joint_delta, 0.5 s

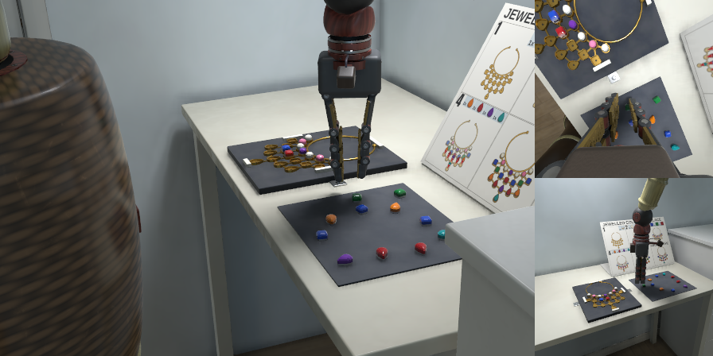R joints -17 41 38 77 2 24 -41, 594 172 835, 0 1 -100, 83 -55 0, 21. Torso joints 373. Camera 57 -674 1246, 39 83 -39, 89 -44 -6

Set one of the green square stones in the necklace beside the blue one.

R512504502499487498484501
